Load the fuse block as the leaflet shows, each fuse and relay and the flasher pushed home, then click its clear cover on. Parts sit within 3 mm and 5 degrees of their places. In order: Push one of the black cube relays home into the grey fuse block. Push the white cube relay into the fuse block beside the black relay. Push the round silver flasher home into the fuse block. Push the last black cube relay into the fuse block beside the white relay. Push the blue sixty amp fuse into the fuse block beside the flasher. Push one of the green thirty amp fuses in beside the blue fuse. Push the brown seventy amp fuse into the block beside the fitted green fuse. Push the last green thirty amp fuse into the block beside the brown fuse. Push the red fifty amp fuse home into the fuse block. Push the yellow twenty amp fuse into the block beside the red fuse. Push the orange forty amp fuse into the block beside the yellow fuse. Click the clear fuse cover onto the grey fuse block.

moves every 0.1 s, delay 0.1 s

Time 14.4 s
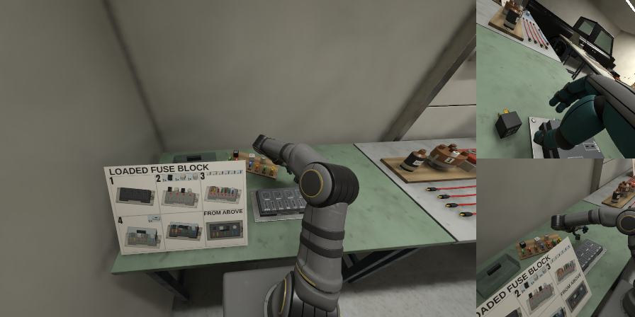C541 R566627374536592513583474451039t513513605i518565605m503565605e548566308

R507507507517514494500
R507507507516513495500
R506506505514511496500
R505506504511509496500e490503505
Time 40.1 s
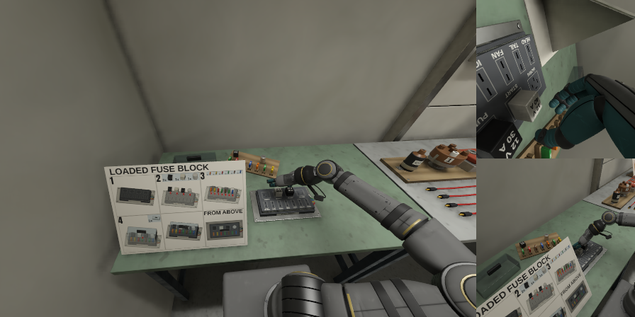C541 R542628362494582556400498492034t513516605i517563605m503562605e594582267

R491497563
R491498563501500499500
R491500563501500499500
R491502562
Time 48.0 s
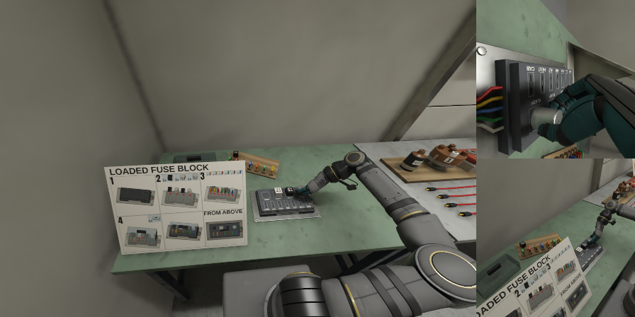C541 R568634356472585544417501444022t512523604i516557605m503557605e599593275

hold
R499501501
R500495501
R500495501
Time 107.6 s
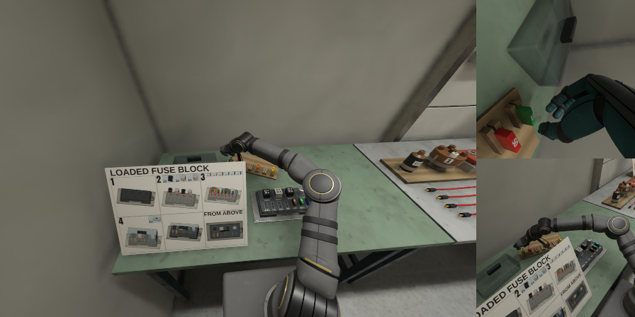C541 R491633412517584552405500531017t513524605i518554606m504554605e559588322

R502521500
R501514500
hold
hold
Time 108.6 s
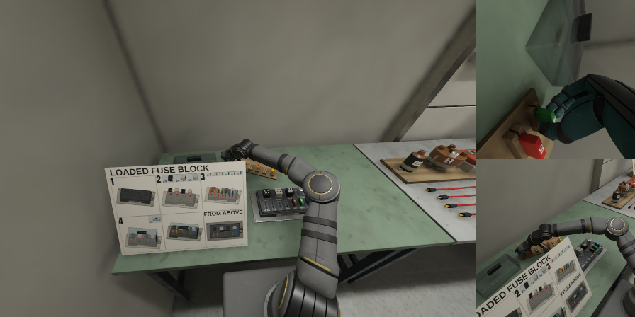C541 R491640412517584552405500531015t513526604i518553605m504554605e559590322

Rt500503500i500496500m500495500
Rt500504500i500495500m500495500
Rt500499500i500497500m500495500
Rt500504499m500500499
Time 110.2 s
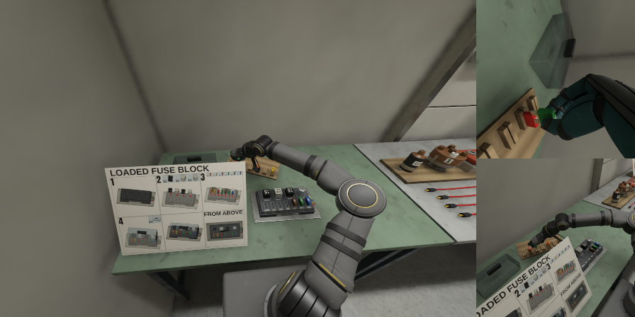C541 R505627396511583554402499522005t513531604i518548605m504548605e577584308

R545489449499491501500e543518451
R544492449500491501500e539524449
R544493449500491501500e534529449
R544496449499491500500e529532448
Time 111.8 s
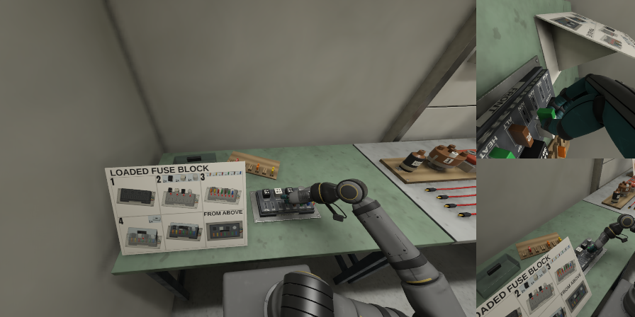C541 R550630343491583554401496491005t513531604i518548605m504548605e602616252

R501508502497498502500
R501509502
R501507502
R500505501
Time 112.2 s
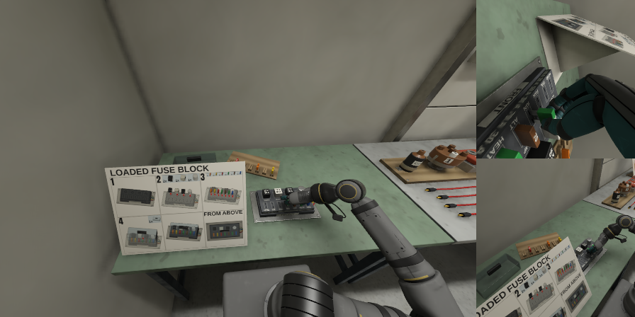C541 R550633343489585552401494489005t513531604i518548605m504548605e603617253

R500505501
hold
hold
hold
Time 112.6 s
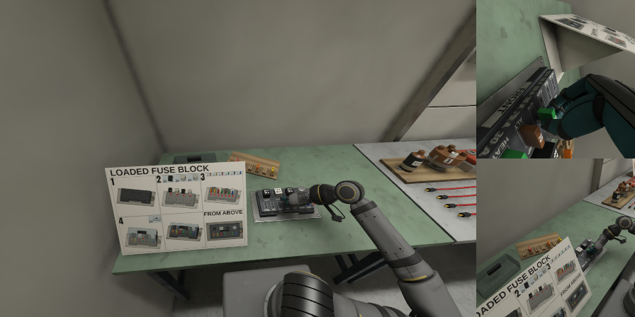C541 R550634343489585552401494489004t512531604i518548605m503548605e603618253

R499502501499500498500t502513496i499490496m500495499
R499503501499500497500t503524490i498483492m500491497
R499505501t505533482i498477487m501488494
R500507501t505533481
R500509501
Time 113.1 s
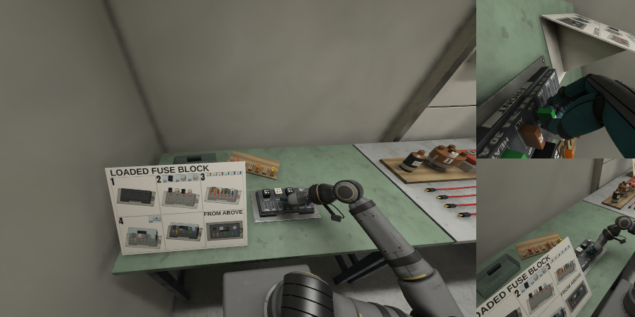C541 R550634343491585552401496489003t513531604i522546605m504547605e603617253

R500509501
R500510502499500499500i498477487e500505502
R500511502
R500510502
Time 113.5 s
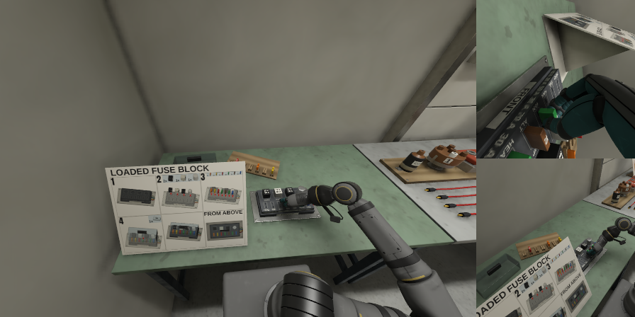C541 R550636343491585552401496489002t511532604i518547605m505548605e603618253

R500506501
R500502502t507533481i499478488m499488494
R500497501
R500496501
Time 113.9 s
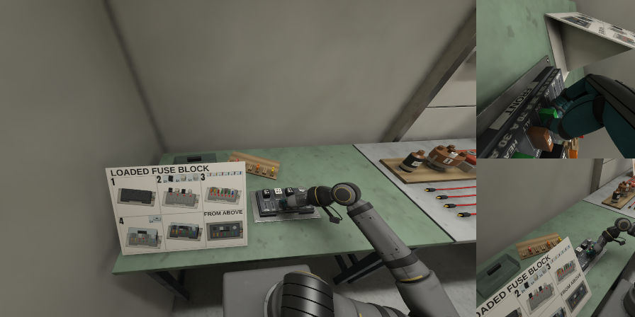C541 R550637343492585551401497489002t511532604i517547605m505548605e603619253

hold
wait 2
R499499501t502518492i499488495m500494497
Rt499500500i500499500m500499500
Rt500499500i500501500m500501500
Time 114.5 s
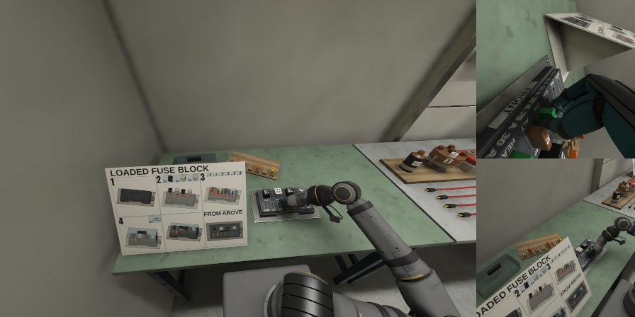C541 R550637343492586551401497489004t512532604i517547605m504548605e603618254

Rt500499500i501502500m500502500
Rt500499499i500502499m500502499
Rt500498500i500503500m500503500
Rt500495500i500504500m500504500
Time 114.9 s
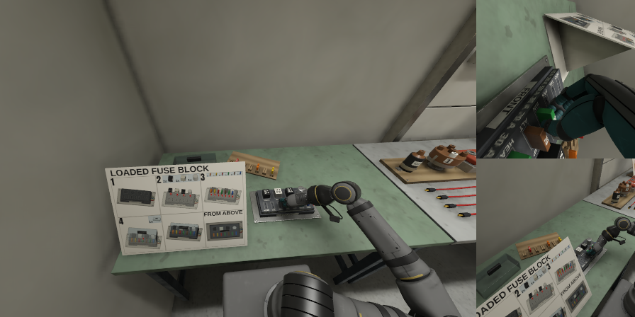C541 R550636343492586551401497489008t512529604i517550605m504550605e603618254

Rt500495500
R500498501t500495500
R499490502t501495500m499501500
R496482506500501500500t501495501
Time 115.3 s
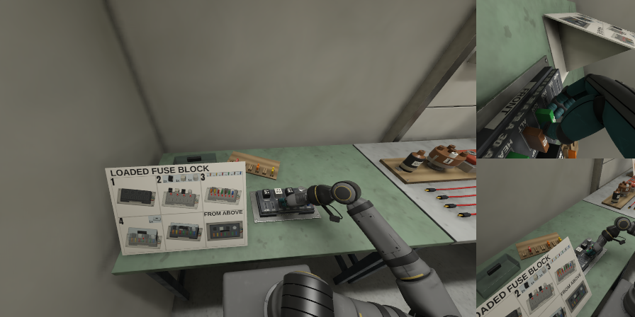C541 R550636343492586551401497489015t512526604i517553605m504553605e603618254

R487479517500503500500t501498501
R477482530500505500500t500501500
R468486542500508500500
R463489548501509500500t500502500
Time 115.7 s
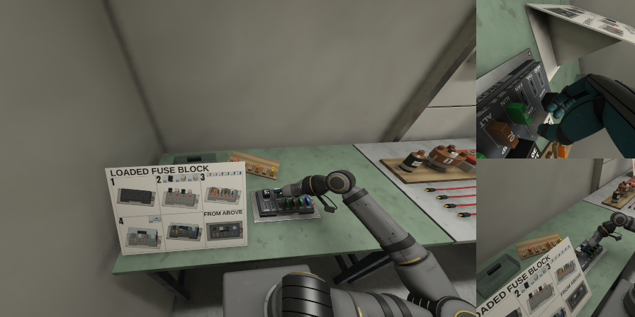C541 R545629350494586551400497493018t513523604i517553605m503554605e603612260

R460492551501510500500
R460495552501510499500e484467553
R459497553501510499500e479470553
R459498553502510499500
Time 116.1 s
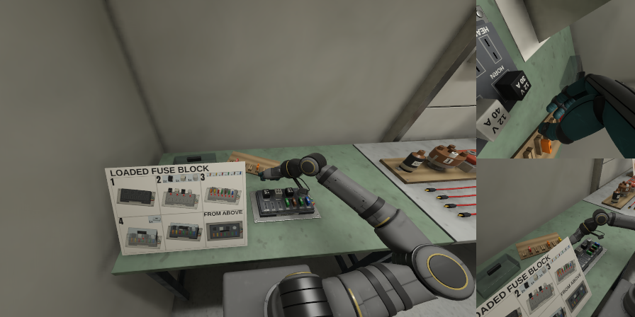C541 R531627368501586551400498505017t513525604i517553605m503554605e600599279

R459499553502510499500
R459501553502510499500
R459503553501510500500
R460504552501510500500e456489545
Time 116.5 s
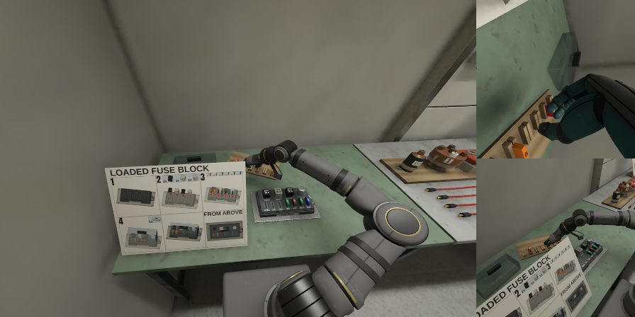C541 R517626387508586551401499517016t513525604i517553605m503554605e589589297

R462506549501509499500e456497542
R466509544502508499500
R473513535502507499500
R481514526501505500500
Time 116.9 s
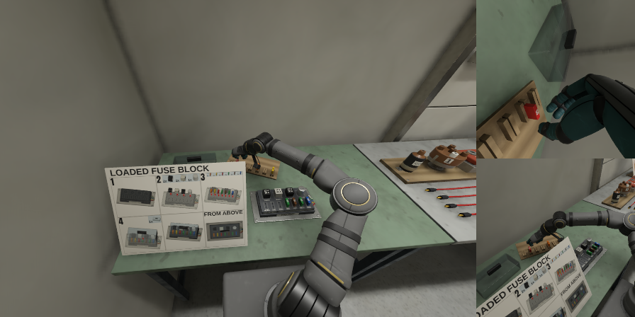C541 R504629404514585550404500527016t513525604i517553605m503554605e574587313

R490511515501503500500
hold
hold
hold
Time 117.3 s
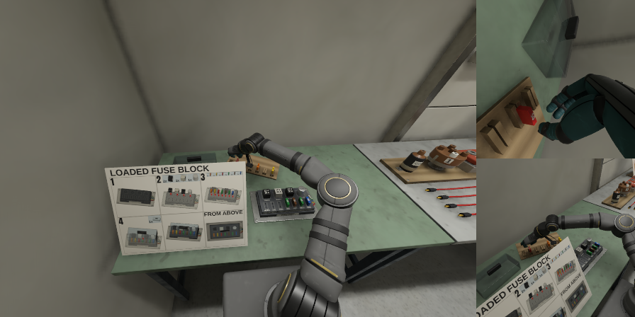C541 R500632409516585550405500531016t513525604i517553605m503554605e567588318

hold
hold
hold
R501499499
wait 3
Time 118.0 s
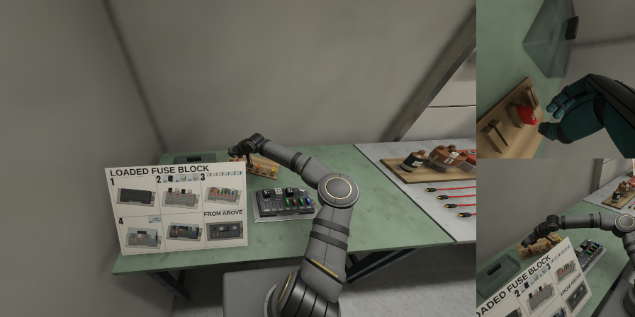C541 R500632409516585551405500531016t513525604i517553605m503554605e567588318

R500508500t500498500i500503500m500502500
R500517500
R500522500
R500521500
R501514500
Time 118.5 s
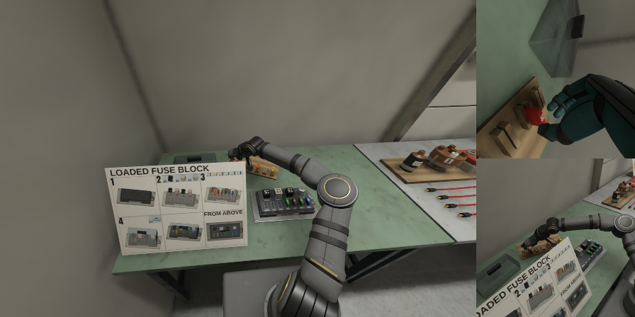C541 R500637409516585551405500531020t513523605i517556605m503556605e567589318

R501507500
hold
hold
hold
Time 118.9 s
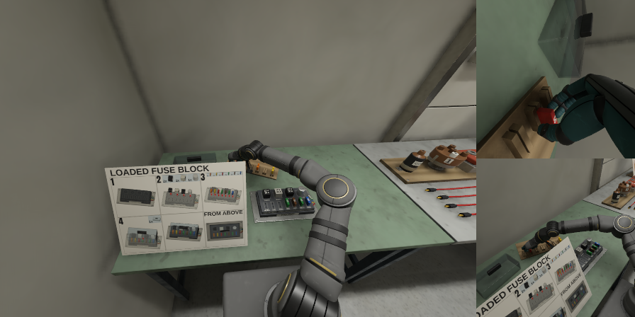C541 R500641409516585551405500531021t513523605i517556605m503556605e567590319

Rt500503500i500498500m500497500
Rt500506500i500496500m500495500
Rm500495500
Rt500505500i500496500m500495500
Rt500505500i500496500m500495500
Rt500504500i500496500m500495500
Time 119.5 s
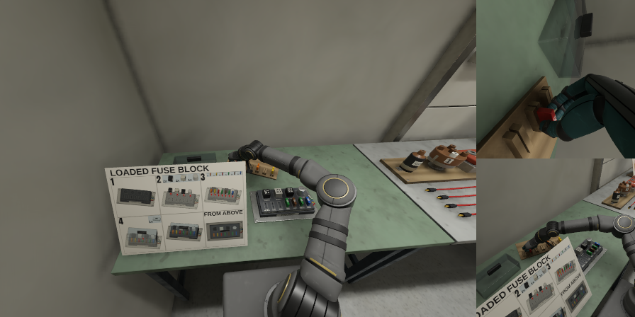C541 R500641409516585551405500531011t513528605i517552605m503550605e567590319

Rt500501500i500495500
Rt500500499i500495500m500500499
Rt500504499i500499500m500498499
Rt500509498i500498499m501497499
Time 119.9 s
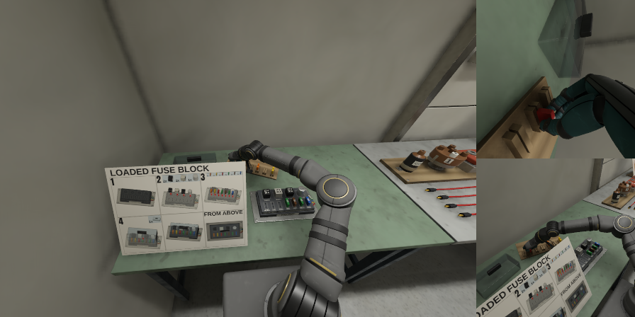C541 R500641409516585551405500531007t513529605i517548606m503548606e567590319

Rt501513496i500496497m501495498
Rt501513496i500494497
R500498500m500494498
R501490499
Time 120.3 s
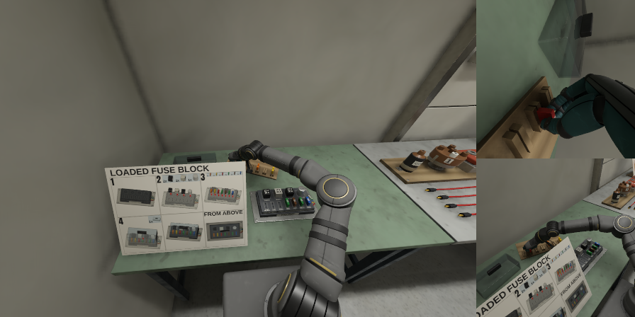C541 R500641409516585551405500531004t513531605i518548605m504548606e567590319

R503480496500499500500
R511475484500497500500e516493487
R519475471500495501500
R528477459500493501500
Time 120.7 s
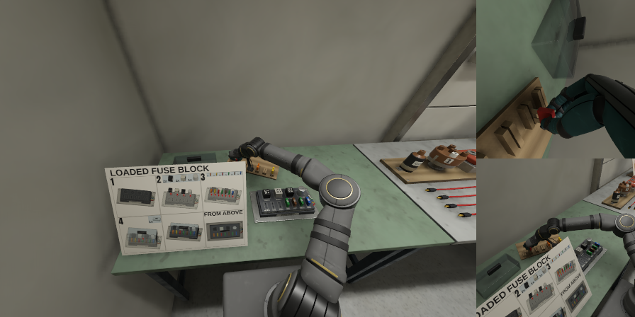C541 R501635407516585551405500530004t513531605i518548605m503547606e569588317

R533479451500491501500
R536482447500490501500e545503454
R537485445500490501500e543511452
R537487445500490501500e540518450
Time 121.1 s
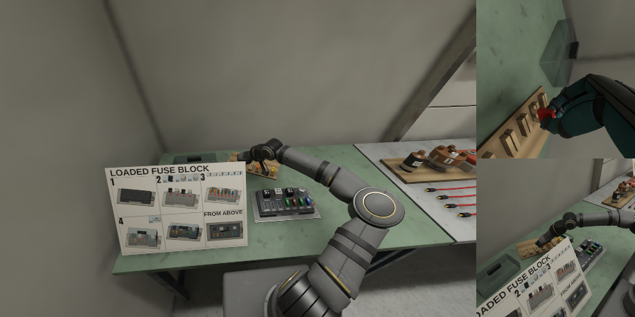C541 R512628391510584553402498520004t513531605i518548605m503547606e584586303

R537489445499490501500e536523449
R537492444499490501500e532528447
R537494444499490501500e526531447
R538497444499490501500e521536446
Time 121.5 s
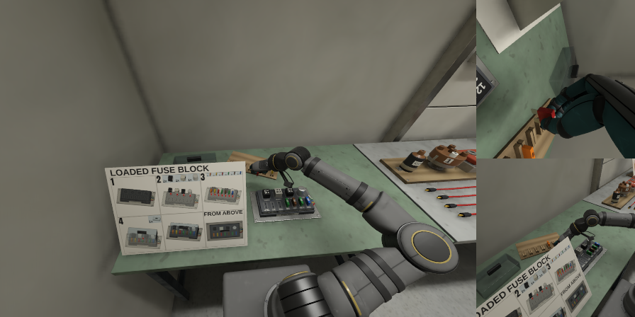C541 R525624371502584554400497508004t513531605i518548605m503547606e597593284

R537501445499490501500e515540447
R534507449499490501500e509540450
R529513456499492501500
R521518469499494500500
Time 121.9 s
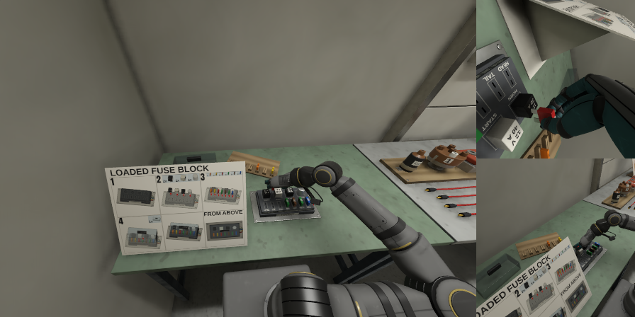C541 R537624351495584554400496496004t513531605i518548605m503547606e603607265

R513521481499496500500
R506516491
hold
hold
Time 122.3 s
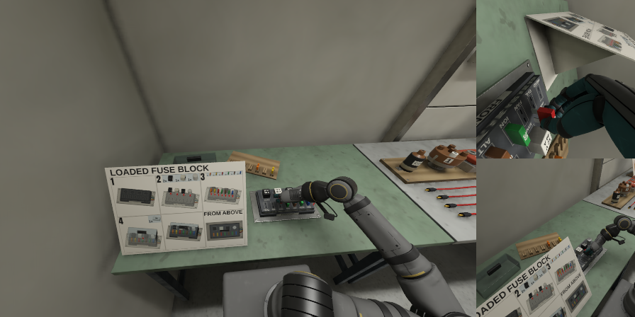C541 R543630342491584553401495491004t513531605i518548605m503547606e603615255

hold
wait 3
R499501502
hold
hold
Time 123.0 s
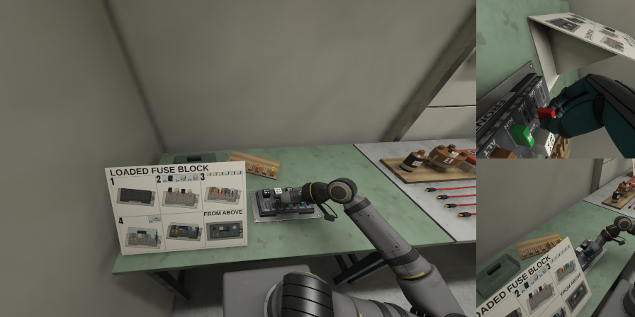C541 R543630342491584553401495491004t513531605i518548605m503547606e603615255

hold
R500502500503496496500
R501505500506493494500
R501506500505493494500
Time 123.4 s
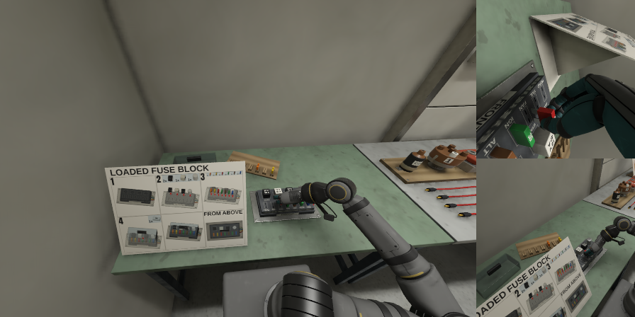C541 R543631342492584554401498488004t513531605i518548605m503547606e603615255

R500506501
R500505501
R500505501
hold
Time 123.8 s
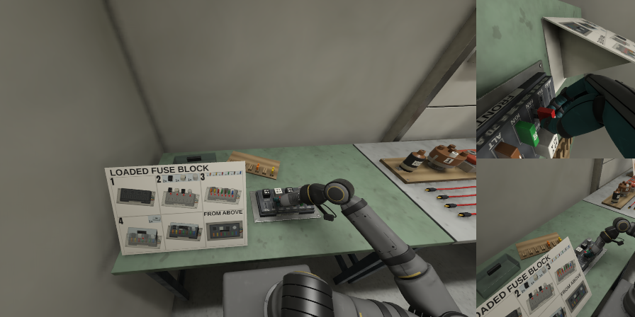C541 R543633342492582557401502483004t513531605i518548605m503547606e603616255

hold
hold
R499502501500500499500t502515494i499492497m500493496
R499504501500500498500t503526488i499485494m501489494
R499505501t505535480i499478489m501486492
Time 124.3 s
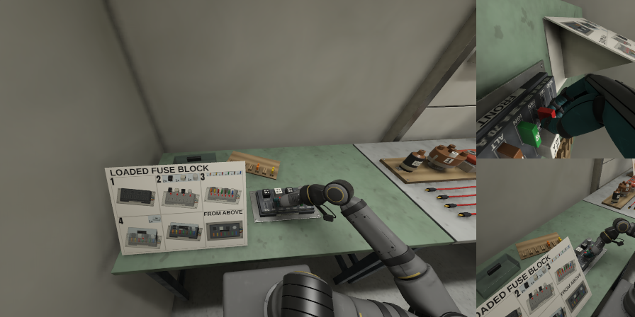C541 R543634343493582557401503483004t513531605i518548605m503547606e603616255

R499507501m501486492
R500509501499500499500
R500509501t505535479
R500510502
